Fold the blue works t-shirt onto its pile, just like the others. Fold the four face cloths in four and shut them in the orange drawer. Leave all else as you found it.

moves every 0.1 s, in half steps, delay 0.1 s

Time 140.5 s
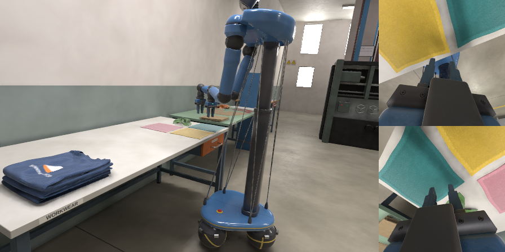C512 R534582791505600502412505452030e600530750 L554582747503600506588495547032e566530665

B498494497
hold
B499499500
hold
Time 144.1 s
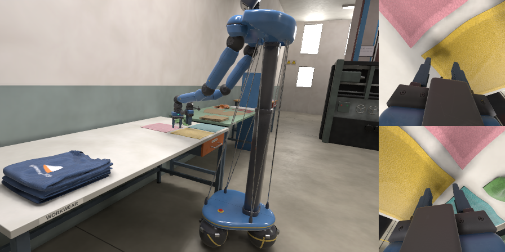C512 R508607776500600500465500594050e580522754 L482607729500600500596500529050e538520678

R496504495501510502500 L489502489
L495500495
hold
hold
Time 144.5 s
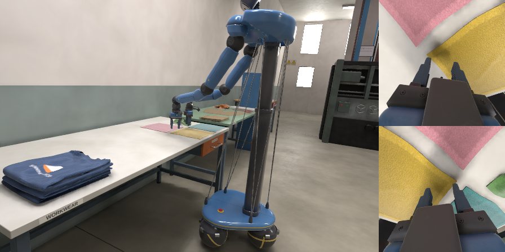C512 R507607775500600501471499596050e579521754 L480607727500600500596500529050e536519678

hold
R500526500 L500526500
R500548500 L500548500
R501540502 L500542500
R499522502 L498524501
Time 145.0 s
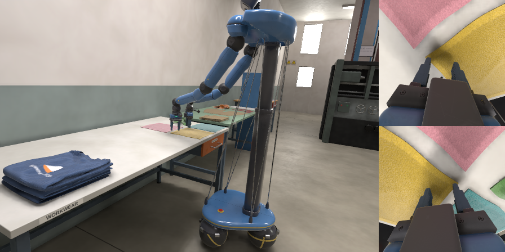C512 R507613775500600500471500596050e576520755 L480613727500600500596500529050e533516681

R500516500 L498516501
R502514499 L502512499
L502506499
hold
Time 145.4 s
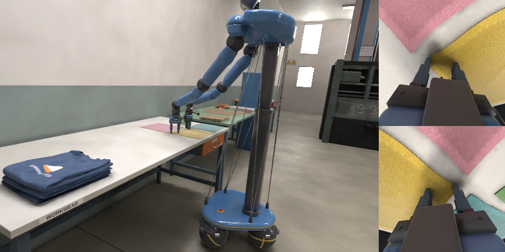C512 R507617775500600500471500596050e573517756 L480617727500600500596500529050e529512684

hold
hold
R502504499499500498490 L500504500500500500490
R502504499499500498490 L500504500500500500490
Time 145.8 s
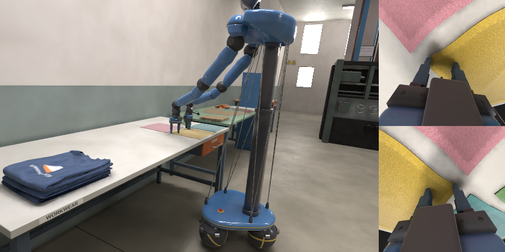C512 R507617775500600500471500596050e573517756 L480617727500600500596500529050e529512684

R502506499500500500490 L500504500500500500490
hold
hold
hold
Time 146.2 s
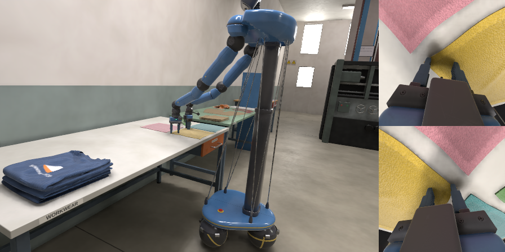C512 R507617775500600500471500596040e572517756 L480617727500600500596500529050e529512684

L501504498
hold
R502504499500500500492 L501504498500500500492
R503504495 L506504498
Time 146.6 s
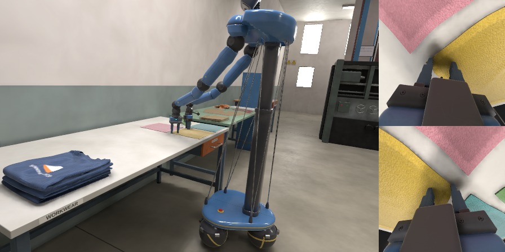C512 R507617775500600500471500596040e572517756 L480617727500600500596500529040e529512684

R504506493499500498490 L508504500498500501490
R506506492499500498490 L511504501498502499490
R506504492502500499492 L510504499499502498492
R506504492 L510504499500500500500
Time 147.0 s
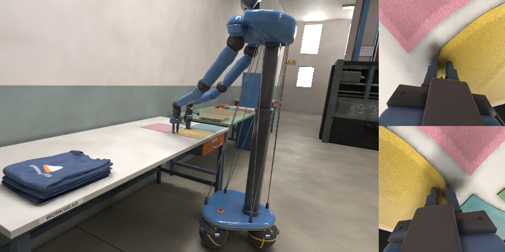C512 R507617774500600500471500596023e573517756 L481617728500600500596500528023e530513684

R506506492499500498493 L510504499500500500493
R506506490 L510504499
R506506490 L510504499
R506506490500500500500 L510504499498500499495
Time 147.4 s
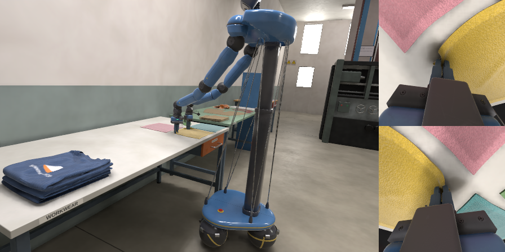C512 R507617772500600500472500596008e574518755 L483617728500600501596500528007e533515682

R506506492500500500495 L511504501
R506506492
L506504500
hold
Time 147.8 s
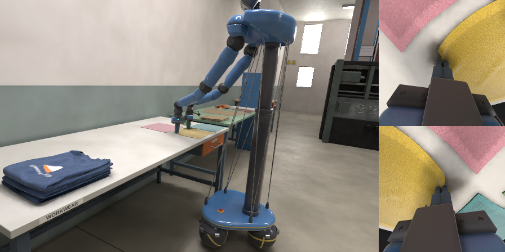C512 R508617771499600500472500596004e576519754 L484617729500600500596500528005e534516682

hold
hold
R503500497500496500500 L503498497500502500500
R505494496500492500500 L503492497501506502500
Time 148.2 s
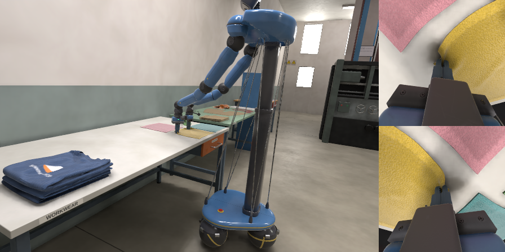C512 R508617771499600500471500596004e576519753 L485617729500600500596500528005e534516682

R505484496501486502500 L505484496501514504500
R507472496503478503500 L505472496503522503500
R511464493504472505500 L512462492504528505500
R514458492506466507500 L516458491502534508500
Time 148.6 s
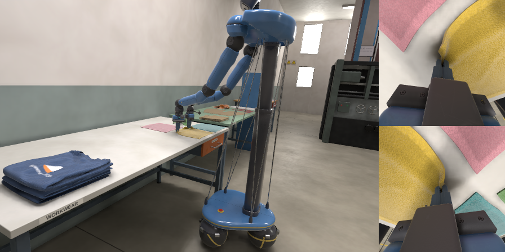C512 R509613770497600501459498591004e581523752 L485612728498600502599502516004e539521678

R520458490506464507500 L522460488500536508500
R523462487505466505500 L523462487500534508500
R527466484507466504500 L527466484500534508500
R529470484507464504500 L529470484500536508500
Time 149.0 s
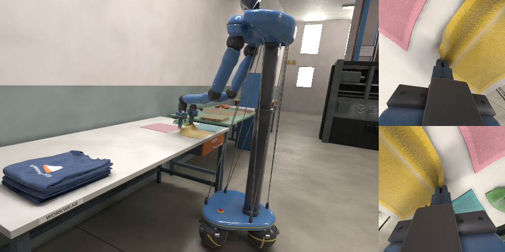C512 R513604767492600504438492578004e593528748 L490603726492600504599509490004e549527669

R533474485507466504500 L530474481500536508500
R535476482508466506500 L534478480499534511500
R536482480510466506500 L536482480499532511500
R538486481509468504500 L537486477498532509500
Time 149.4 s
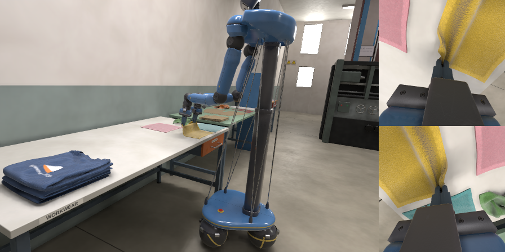C512 R520598763486599507420485558004e605531745 L497598722486599507593515465004e559531661

R538492481509468504500 L537492477498532509500
R538496481509468504500 L537498477497532511500
R540502481511468503500 L537502477497532511500
R540506481511468503500 L537506477496532509500
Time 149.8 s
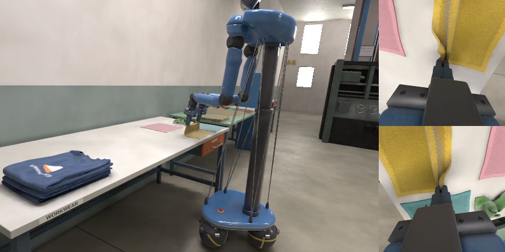C512 R528596759481598510409479537004e617533742 L506596717481598510580521444004e568533652

R540512481511470503500 L537510477497532511500
R538516481511470503500 L537516477495530512500
R536522482511470503500 L535522478495530512500
R535526484513470501500 L533526478495530512500
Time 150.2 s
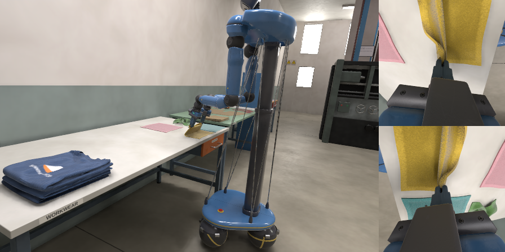C512 R537599754476596512404474513004e629533741 L514599713477596513563525427004e575533643

R533530485513470501500 L530530479495530512500
R531534485513470503500 L528534482495530512500
R528538488513472503500 L526538482493528512500
R525542491513474501500 L522540483493528512500
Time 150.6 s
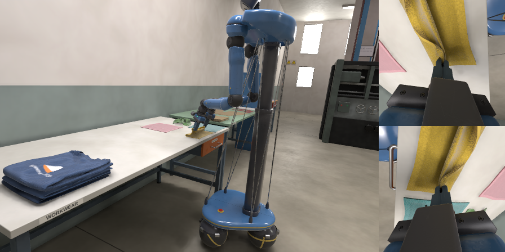C512 R543605750471595515404473489004e637532742 L521605709472595516543528414004e580532635

R519538493513476501500 L518538489494524510500
R512532492511480501500 L512534492496520507500
R507522496507486502500 L507524494498514507500
R504514499502492501500 L503514497499508504500
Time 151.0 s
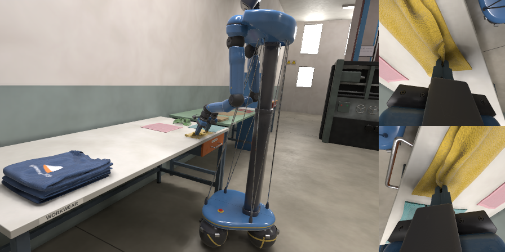C512 R547613748468593518408473472004e641531743 L524613706468593518527527407004e581531632

R502508499502496499500 L502506499499504502500
hold
hold
R500500500500500500514 L500502500500500500513
hold
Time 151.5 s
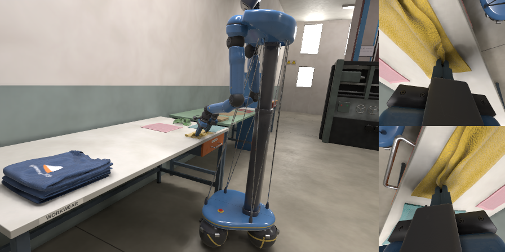C512 R547614748467593518409473469004e641531743 L524614706467592518524527407004e581531631

hold
hold
R500500500500500500514 L500498500500500500514
hold
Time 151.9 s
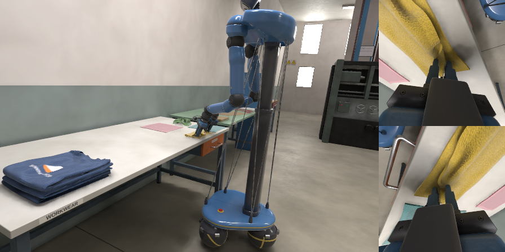C512 R547614748467593518409473469018e641531743 L524614706467592518524527407017e581531631

hold
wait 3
R500500500499500498500 L500500500498500499500
R504500501496500493500 L501500496496500493500
R509500504492500486500 L502500491492500486500
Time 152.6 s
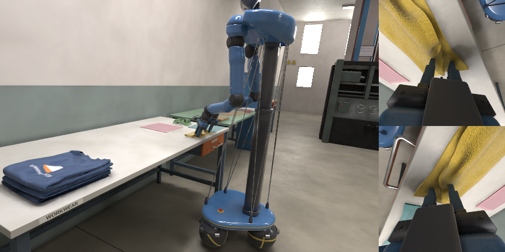C512 R547614748467593518409474469032e641531743 L524614706467593518524526407031e581531631

R514500506490500480500 L504502484490500480500
R521500507488500478500 L507502479490500478500
R527502507488500480500 L510502475488500478500
R531502508491500482500 L510500468488500480500
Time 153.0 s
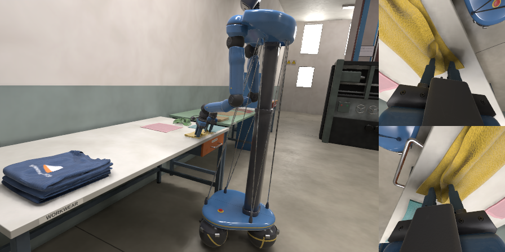C512 R550614749480597511406484471032e638532741 L525614703480597511527517405032e581532634

R536500509491500482500 L511500464491500484500
R536500511491500484500 L512502461492500486500
R534500511494500487500 L511500464492500488500
R532496510495500489500 L509494471493500489500
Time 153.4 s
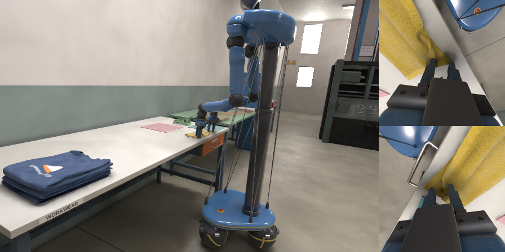C512 R558614751493600503404494471032e638532740 L528614696493600504528506404032e582532635

R525478508497500490500 L507478479495500491500
R516462506498500492500 L504462484496500495500
R507454502 L502452491497500497500
R500452500 L501452498
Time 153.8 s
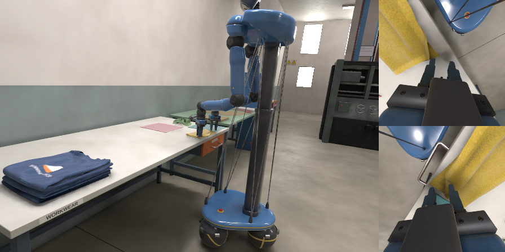C512 R563610753499600500404500471032e640531739 L529610690499600501529501404031e584532635

R498456499 L501456504
R496464499 L500464506
R496480499 L497480505
hold
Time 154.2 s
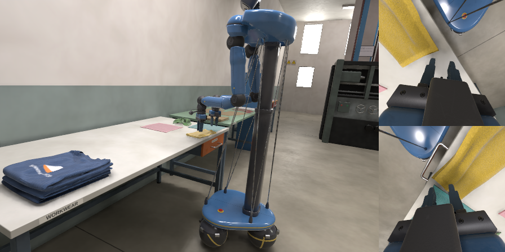C512 R563600753500600500404500471032e641531738 L529600691500600500529500404031e584531634

R500500500
hold
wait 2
B500498500
B500491500
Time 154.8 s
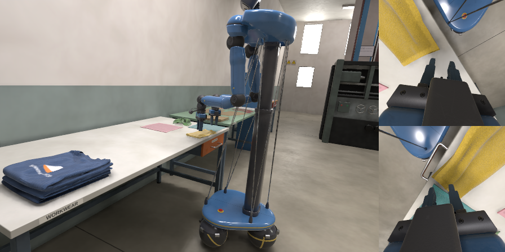C512 R562600753500600500404500471032e641531738 L529600691500600500529500404031e584531634

B500482499
L503498503 B500473499
R504500507 B500465499
B499458499
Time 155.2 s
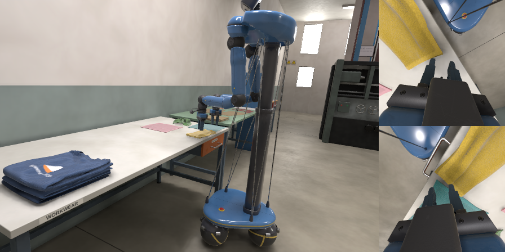C512 R565600758500600501404500472032e644531745 L532600697500600500528500404031e587531640

B499453498
B500449498
B500447498
B499447498
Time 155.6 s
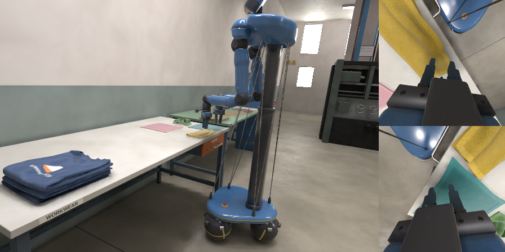C512 R576600777500600500404500472032e654531762 L542599716500600500528500404031e597531658

B499450498
B500453499
B500457499
B500463499
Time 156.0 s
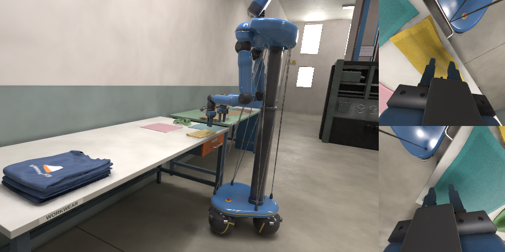C512 R587600798500600500404500473032e665531782 L553599736500600500527500404031e607531678

B500472499
B500480499
B500489499
hold
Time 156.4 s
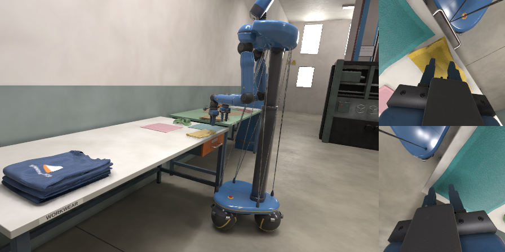C512 R593600810500600500404500473032e671531793 L559599748500600500527500404031e613531690

hold
R493502498500504500500 L494504502500496500500
R488506503500510500518 L490506509500490500518
R478510512500518500500 L483512521500482500500
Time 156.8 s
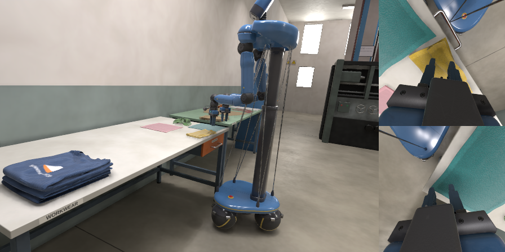C512 R593600809500600500403500474032e671531794 L559600748500600500528500404031e613531691

R468514519500524500500 L474518532500474500500
R460518521500530500500 L467522538500468500500
R456518520500536500500 L461522540500464500500
R453516519500538500500 L461520540500464500500
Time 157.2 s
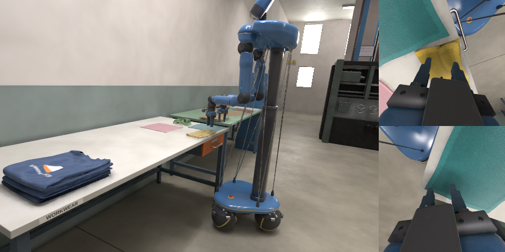C512 R587603813500600500400500491046e664532795 L554604755500600500545500411049e607533697

R454514521500536500500 L461518540500464500500
R455512525500536500500 L464516541500462500500
R457512526501536502500 L464514541500462500500
R457510526501536502500 L464512541501464502500
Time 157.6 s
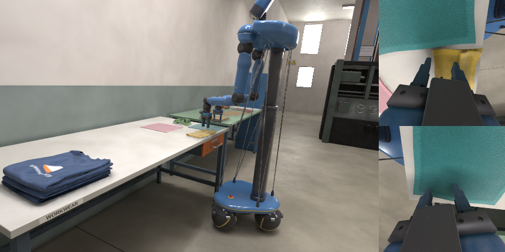C512 R577606818500600500402501520050e652533798 L545608764500600500569499427049e598533707

R457508526500536500500 L464510541501464502500
R457506526500536500500 L465506539502462499500
R457506526502538499500 L463504539502462499500
R460504528502538499500 L465504539500464500500
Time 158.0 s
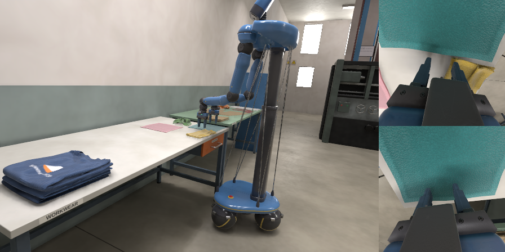C512 R567609824500600500411500546050e642532801 L537610773500600500587500450049e589531716

R460502530500536500500 L467502538500464500500
R460500530500536500500 L467498538500462500500
R460498530500536500500 L467496538501462502500
R463498531500536500500 L468494536501464502500
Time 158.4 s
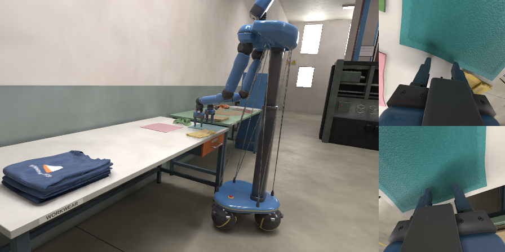C512 R558610830501600500428500569050e631530805 L529611781501600500597499477049e581527726

R465496530501536502500 L470492535500464500500
R465494530501536502500 L468490536500462500500
R467492532500536500500 L470488533500464500500
R469492529500532500500 L475488530500468500500
